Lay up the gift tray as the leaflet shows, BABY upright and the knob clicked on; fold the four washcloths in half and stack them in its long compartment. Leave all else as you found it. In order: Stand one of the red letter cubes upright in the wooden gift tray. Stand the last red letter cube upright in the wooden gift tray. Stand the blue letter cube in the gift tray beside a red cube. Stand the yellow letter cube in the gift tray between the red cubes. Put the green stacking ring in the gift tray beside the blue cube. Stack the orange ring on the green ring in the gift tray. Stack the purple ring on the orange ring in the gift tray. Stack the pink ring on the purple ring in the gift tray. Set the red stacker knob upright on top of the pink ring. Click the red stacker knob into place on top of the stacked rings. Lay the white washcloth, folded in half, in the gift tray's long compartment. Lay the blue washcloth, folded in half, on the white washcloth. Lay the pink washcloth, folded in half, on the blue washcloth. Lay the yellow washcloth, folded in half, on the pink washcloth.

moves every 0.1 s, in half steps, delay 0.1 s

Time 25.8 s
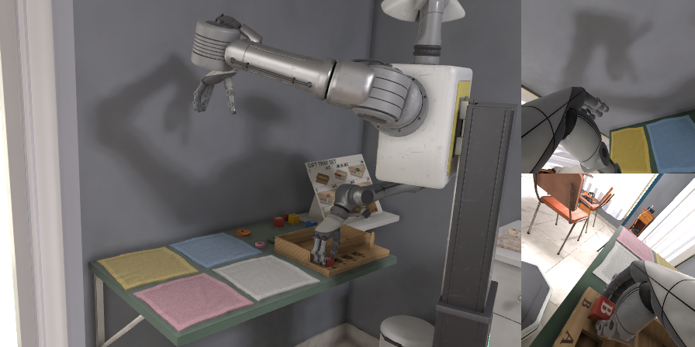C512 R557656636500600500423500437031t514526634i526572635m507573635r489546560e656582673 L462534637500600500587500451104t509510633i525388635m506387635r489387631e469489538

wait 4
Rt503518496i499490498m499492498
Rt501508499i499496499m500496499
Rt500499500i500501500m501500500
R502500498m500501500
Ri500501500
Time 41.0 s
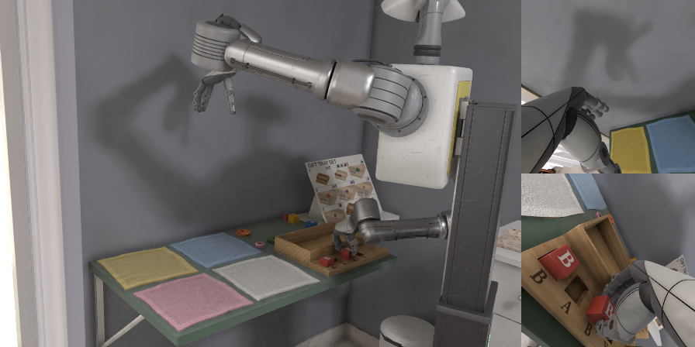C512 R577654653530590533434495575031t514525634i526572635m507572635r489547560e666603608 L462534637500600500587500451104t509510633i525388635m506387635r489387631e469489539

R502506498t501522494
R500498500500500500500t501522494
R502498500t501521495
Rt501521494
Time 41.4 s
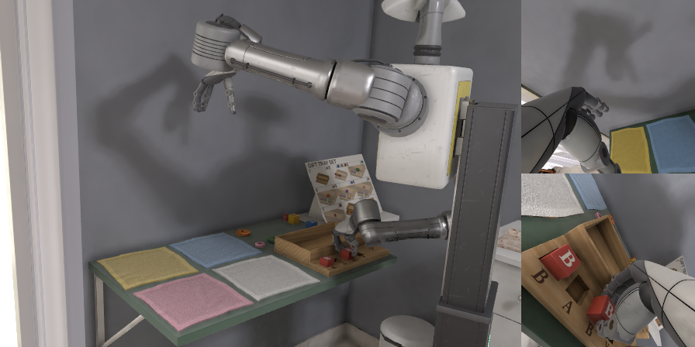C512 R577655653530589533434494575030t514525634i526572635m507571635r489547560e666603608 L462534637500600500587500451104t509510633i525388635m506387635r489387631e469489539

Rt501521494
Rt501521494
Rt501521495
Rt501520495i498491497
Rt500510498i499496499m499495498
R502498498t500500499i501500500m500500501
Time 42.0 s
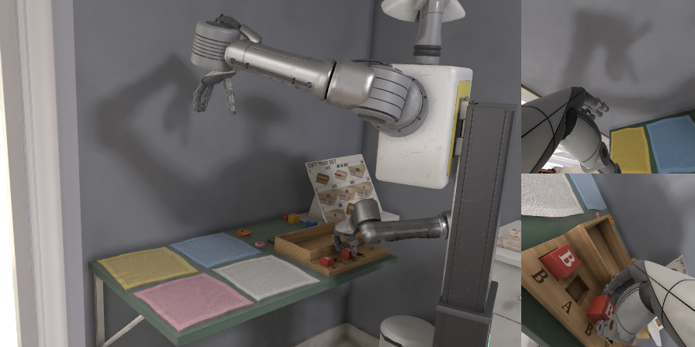C512 R577655653530589533434494575031t514525634i526572635m507571635r489547560e666603608 L462534637500600500587500451104t509510633i525388635m506387635r489387631e469489539

Rt500499500i501501500m500501500
Ri500501500
Rt500499500m500501499
Ri500501500m500502500
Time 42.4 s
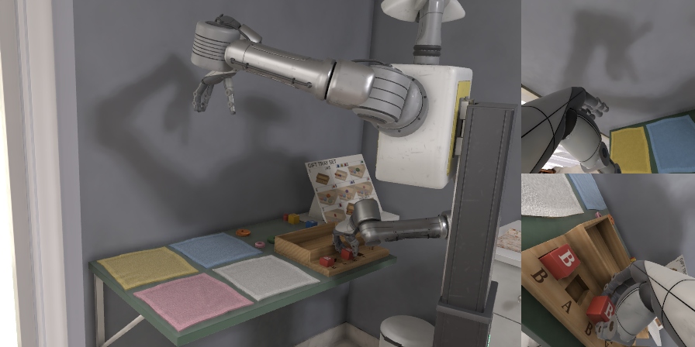C512 R578655653530589533434494575034t514522634i526574635m507572636r489547560e666603608 L462534637500600500587500451104t509510633i525388635m506387635r489387631e469489539

Rt499496500i500506500m500507500r500499501
Rm500509500r500498505
Rt500498500m500510500r500499506
Rt500501500m500511501r500499506
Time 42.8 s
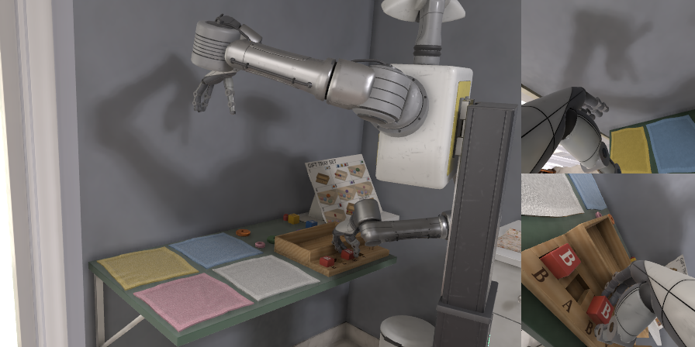C512 R578655653530589533434494575040t513520634i526578635m507574634r489546562e666603608 L462534637500600500587500451104t509510633i525388635m506387635r489387631e469489539

Rt500503500m500510501r500499505
Rm499509501r500498505
Ri499500500
hold
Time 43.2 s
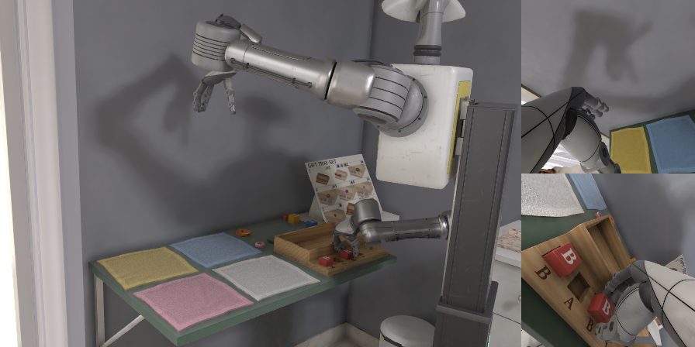C512 R578655653530589533434494575042t514521634i526580635m507579635r489543570e666603608 L462534637500600500587500451104t509510633i525388635m506387635r489387631e469489539

R500490500m500507501
R500478502i500499500
R499462506
R499448510498500502500m501503501
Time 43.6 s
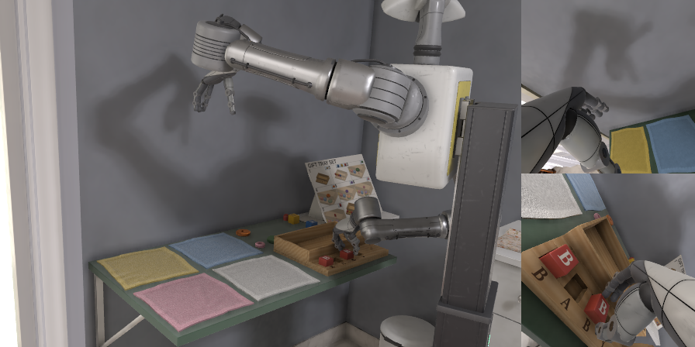C512 R578652653530590533434494575044t514522634i525580635m506585635r489543571e666603607 L462534637500600500587500451104t509510633i525388635m506387635r489387631e469489539

R497440524497500506500m500496500
R495434544497498510500m500494500e500500536
R491444565497498512500m500494499e496500554
R486462579497500512500t500499500i500502500m500498499e491502561
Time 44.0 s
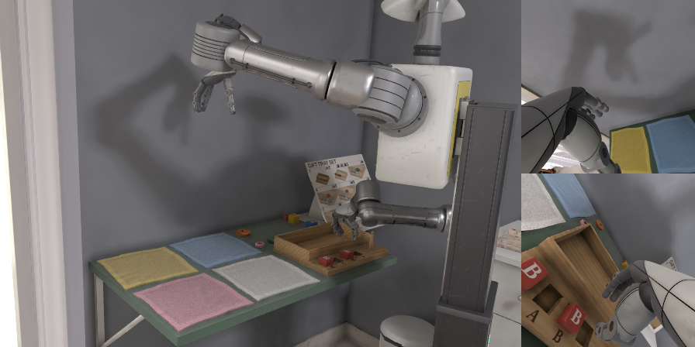C512 R576640660525592531434493575042t514522634i525579635m507582636r489543571e666603610 L462534637500600500587500451104t509510633i525388635m506387635r489387631e469489539

R481478586497500512500t499495500i500505500m500504500
R479486588497500510500t499492500i500508500m500508500
R476490590499500508500
R477494588499500508500
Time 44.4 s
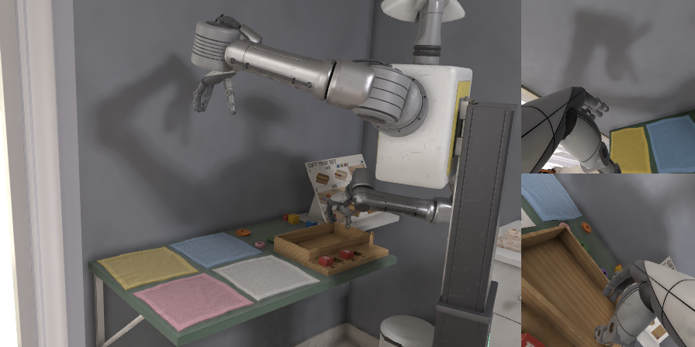C512 R572636678519594528435490575053t513516634i526585635m507586635r489543571e664603623 L462534638500600500587500451104t509510633i525388635m506387635r489387631e469489539

R477496588499500508500
R477498588501500508500e475494564
R475500588501500506500
R475502588501500506500
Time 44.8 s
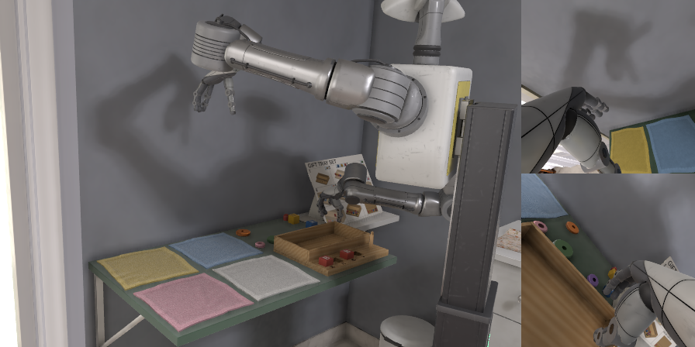C512 R567636696514595528435488575057t513514634i526587635m507588635r489543571e660602635 L462534638500600500587500451104t509510633i525388635m506387635r489387631e469489539

R477504588499500506500
R477508586499500506500
R477512586501500506500
R477518584501500506500
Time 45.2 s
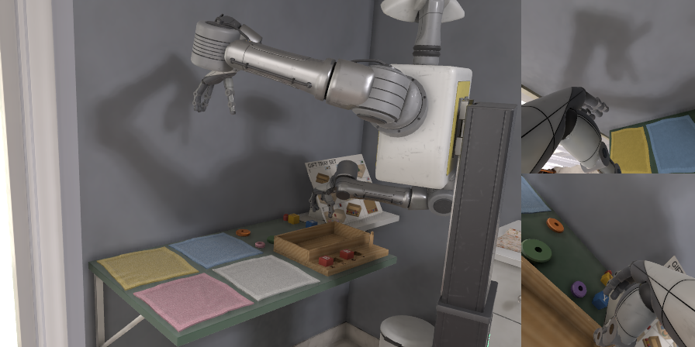C512 R561638715511596526436486575057t513514634i526587635m507588635r489543571e654601647 L462534638500600500587500451104t509510633i525388635m506387635r489387631e469489539

R479524580499500506500
R482530573499500506500e466490539
R486532559e469492529
R491534545502500504500e472496519
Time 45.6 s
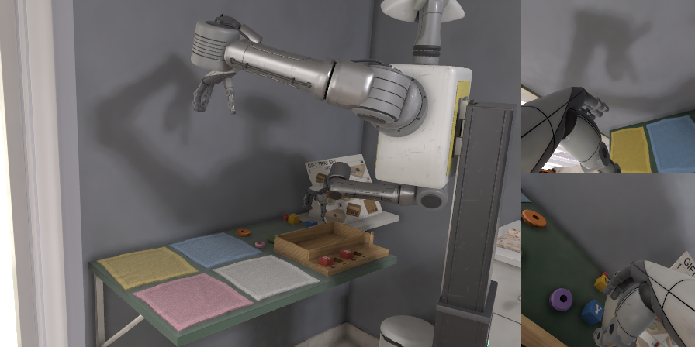C512 R557643732508596526436485576057t513514634i526587635m507588635r489543571e647599656 L462534638500600500587500451104t509510633i525388635m506387635r489387631e469489538

R495530532
R498524520
R499516510
hold
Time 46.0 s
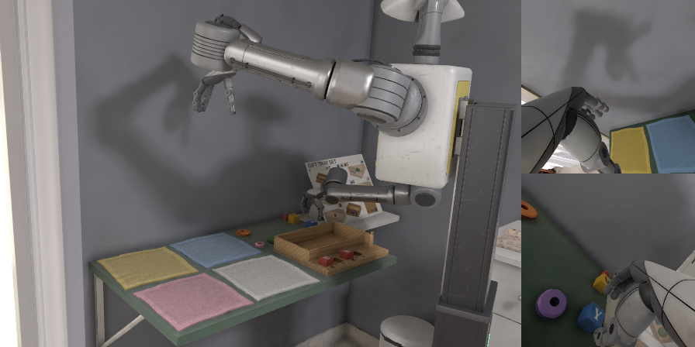C512 R555649738506596526437484576057t513514634i526587635m507588635r489543571e643598659 L462534638500600500587500451104t509510633i525388635m506387635r489387631e469489538

R500500498500500502500
hold
hold
R502500498
R502504498
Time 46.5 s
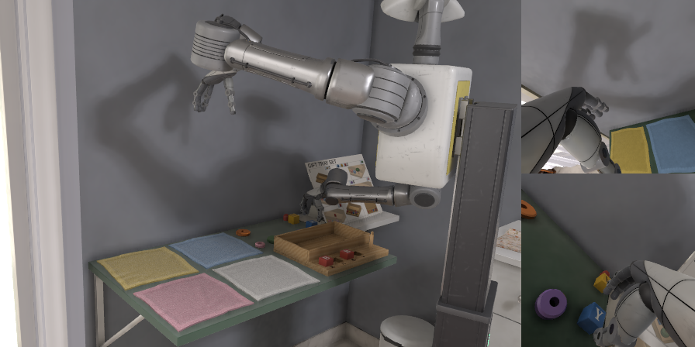C512 R555650739505597526437483576057t513514634i526587635m507588635r489543571e642598658 L462534638500600500587500451104t509510633i525388635m506387635r489387631e469489538

R500510500
R500516500
R500520502
R502524502502500500500
